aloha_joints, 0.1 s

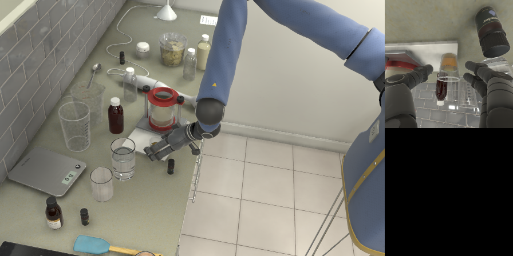R joints 108 21 -134 119 -70 -44 119, 792 -179 966, 67 -23 -70, 34 94 1, 72, tips 0 -48 176, 15 46 178, -15 46 178. Torso joints 773. Base. Camera 559 892 2022, 8 -75 -66, -98 -18 8
[1.884, 0.362, -2.334, 2.074, -1.214, -0.760, 2.083, 0.47, 0.000, -0.048, 0.176, 0.015, 0.046, 0.178, -0.015, 0.046, 0.178, 0.773, 0.000, 0.000, 0.000]

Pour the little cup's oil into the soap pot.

[1.884, 0.363, -2.334, 2.075, -1.214, -0.760, 2.082, 0.41, 0.000, -0.043, 0.176, 0.015, 0.041, 0.178, -0.015, 0.041, 0.178, 0.773, 0.000, 0.000, 0.000]
